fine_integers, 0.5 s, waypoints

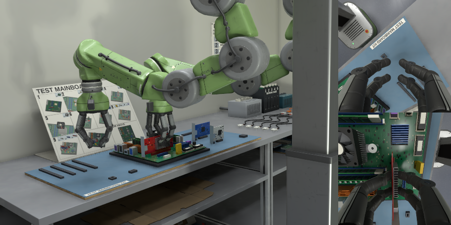R 481 43 939, -2 1 -100, -100 -4 2, 4, tips 19 -9 146, 18 11 146, -18 10 146, -18 -10 146. L 444 334 990, 0 0 -100, 62 79 0, 15, tips 18 16 147, 18 -16 147, -18 -15 147, -18 15 146. Base. Camera -551 967 1258, 72 -68 -16, -69 -72 -4
48084,4261,93868,22567,-21721,-292,394,1869,-882,14620,1842,1113,14571,-1842,1030,14625,-1842,-978,14559,44404,33351,98968,10248,29664,2,1529,1804,1557,14679,1842,-1572,14677,-1842,-1539,14695,-1842,1495,14632,0,0,0

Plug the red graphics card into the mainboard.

48147,4255,94323,22474,-21632,-366,818,1871,-1175,14651,1842,1260,14589,-1842,1170,14647,-1842,-1137,14583,44604,33356,98912,10252,29675,-6,1508,1805,1556,14683,1842,-1585,14684,-1842,-1485,14615,-1842,1482,14629,7,-3,0
